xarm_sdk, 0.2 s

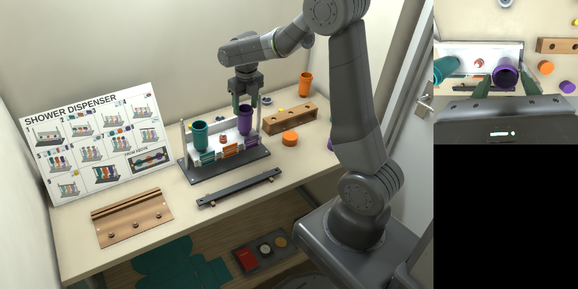R 541 27 197, 0 0 -100, -2 -100 0, 62. Base. Camera -230 614 907, 63 -39 -67, -54 -84 -3
arm.set_servo_cartesian([540.8, 26.5, 197.0, 179.8, 0.1, -0.9])
arm.set_gripper_position(482)
base.move(0.0, 0.0, 0.0)

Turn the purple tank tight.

arm.set_servo_cartesian([540.7, 26.1, 196.8, 179.8, 0.1, -1.1])
arm.set_gripper_position(173)
base.move(-0.1, -0.2, 0.0)
